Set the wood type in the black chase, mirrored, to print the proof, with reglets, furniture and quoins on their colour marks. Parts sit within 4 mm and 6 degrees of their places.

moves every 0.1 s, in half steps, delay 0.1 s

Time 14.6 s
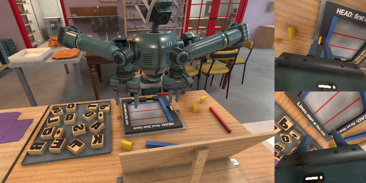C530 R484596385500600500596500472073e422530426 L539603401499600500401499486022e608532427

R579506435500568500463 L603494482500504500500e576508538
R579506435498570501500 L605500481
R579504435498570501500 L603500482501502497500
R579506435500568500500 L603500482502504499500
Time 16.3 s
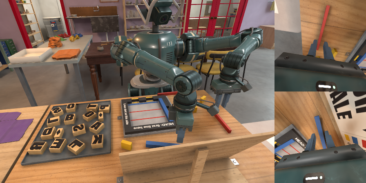C530 R533604347500600499485499401030e487544406 L590605392500600500400500492022e640541447

R500528500
R498540501
R499546503502498499500
R499544503
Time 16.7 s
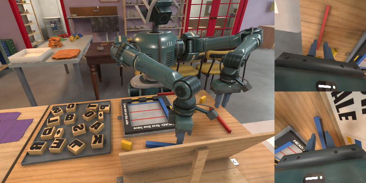C530 R533609347500600499485499401030e486546405 L590605392500600500400500492022e640541447

R500534500
R500522500
R500512500
R500506500
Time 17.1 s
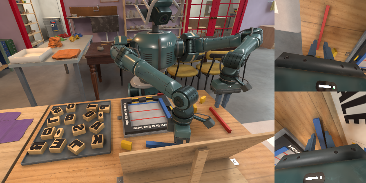C530 R533617347500600500486500401030e486550405 L590605392500600500400500492022e640541447

hold
R500500500499500498479
hold
hold
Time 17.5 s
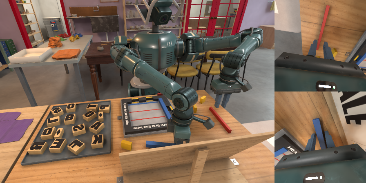C530 R533618347500600500486500401030e486550404 L590605392500600500400500492022e640541447

hold
R500498500
R500484500
R499464503
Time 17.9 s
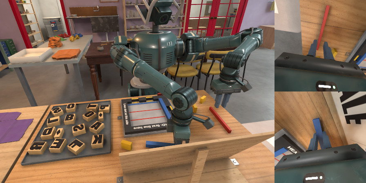C530 R533618347501600500486500401017e485550404 L590605392500600500400500492022e640541447

R494442521499498503500e481448508
R487430542499494503500e462424511
R479444569501492502500e439418517
R472470591502490503500
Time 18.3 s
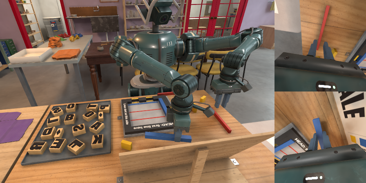C530 R532609350500600499487499401017e481540406 L590605392500600501400500492022e640541447

R470488602502488503500
R469496605502488503500
R468500608502488503500
R468500608502488503500
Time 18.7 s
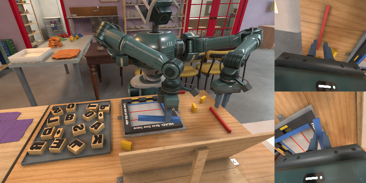C530 R525602372498600499496499400017e466526411 L590605392500600501400500492022e640541447

R468500608502488503500e461458531
R469500605501488504500
R469500605501488504500
R469500605502488503500
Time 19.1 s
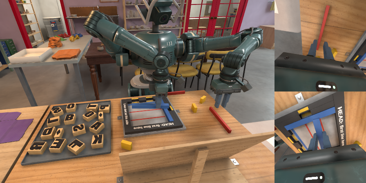C530 R518603395495600499505499400017e456517417 L590605392500600501400500492022e640541447

R471506597502490503500
R475512584501490504500e493478522
R482518560
R491522533501496502500
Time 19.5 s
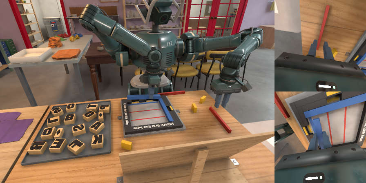C530 R512604416493600498513499401017e452511423 L590605392500600501400500492022e640541447

R498514511
hold
R500500500
hold
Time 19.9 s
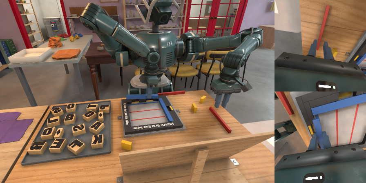C530 R511607420492600498515499401017e452511423 L590605392500600500400500492022e640541447

hold
R502502496
R506506494499500498500
R504516495
R503524498
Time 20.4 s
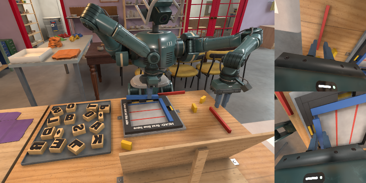C530 R511608419493600498515499401017e453512422 L590605392500600500400500492022e640541447

R504524499501500497500
R507522500500500493500
R505518504501500490500
R499512506502500489500
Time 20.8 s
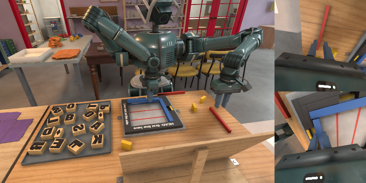C530 R512613419495600498515499401017e454514420 L590605392500600500400500492022e640541447

R496506505
R499504503501500497510
R501504502500500500505
R500502500
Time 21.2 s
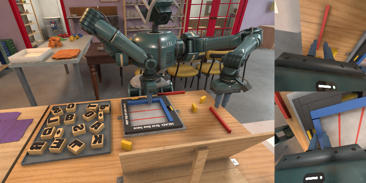C530 R512615420501600499515499401021e452515420 L590605392500600500400500492022e640541447

hold
hold
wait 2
R500484500
R497468499500502500500
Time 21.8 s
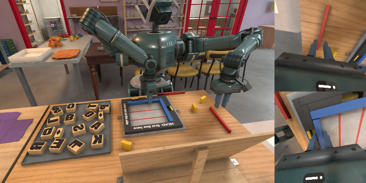C530 R512615420500600499515499401022e452515420 L590605392500600500400500492022e640541447

R477450494500518500500e458476535
R452442489500538500534
R426454487500558500500e404502547
R410476483501572502500e382546533
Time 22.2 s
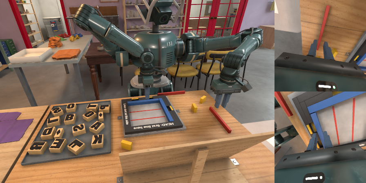C530 R507605419501600499501499400023e443511426 L590605392500600500400500492022e640541447

R405492479501576502500e375578528
R403498481501578502500e384594534
R403500481500578500500e396602546
R402502479498578501500e408600557
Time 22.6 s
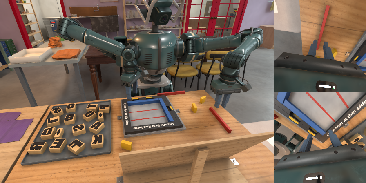C530 R487601415501600500448500415056e417526434 L590605392500600501400500492022e640541447

R401502477499580503500e427586563
R402504479501578502500e445574565
R410510481501572502500e456568560
R421518483499562503500
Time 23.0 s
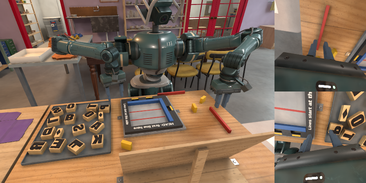C530 R465602411501600500409501459056e399545448 L590605392500600500400500492022e640541447

R449522488499540503500
R477522494499520503500
R491514497
R497504499500502500500
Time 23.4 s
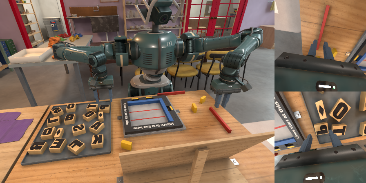C530 R453606408500600500401500490056e395554456 L590605392500600500400500492022e640541447

R500500500
hold
R502502499
R499512498
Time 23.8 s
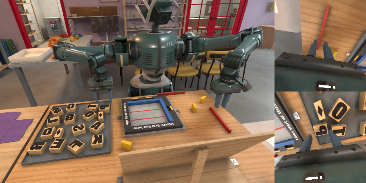C530 R453607408500600500400500491056e395554456 L590605392500600500400500492022e640541447

R498524497
R498530497
R499530498498500501500
R499524498
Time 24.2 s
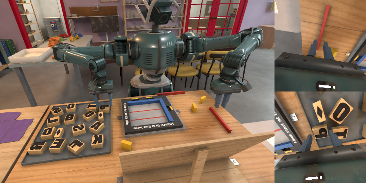C530 R453612408500600499400500491056e395555456 L590605392500600500400500492022e640541447

R499516498500500500488
R500506500500500500500
hold
hold
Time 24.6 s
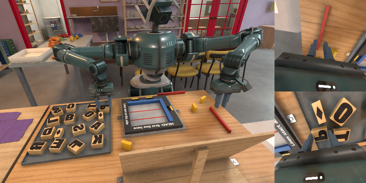C530 R453615407500600499400499491049e395556455 L590605392500600500400500492022e640541447

R500498500
R500486500500500500493
R501470497500496500500
R514448488500482500500
R529436478501466502500
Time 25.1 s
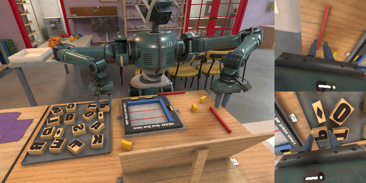C530 R453612407500600499401500490049e395555456 L590605392500600500400500492022e640541447

R547450466501446502500
R560472457500430500500
R567488453499424498500
R567496453499424498500
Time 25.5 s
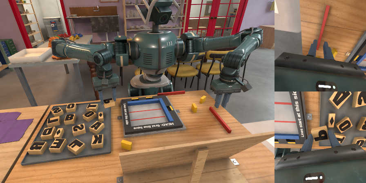C530 R460602402499600499408499460049e401546444 L590605392500600500400500492022e640541447

R567500453500422500500
R567502453500422500500
R567502453499424498500
R566502451499424498500
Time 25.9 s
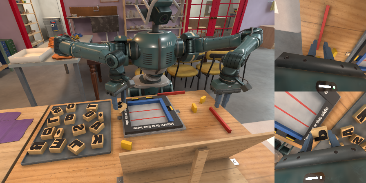C530 R477601390499600500452499412049e413541429 L590605392500600500400500492022e640541447

R563508453499426498500e559494451
R557516459499434498500
R538520474499454498500
R518520488500476500500
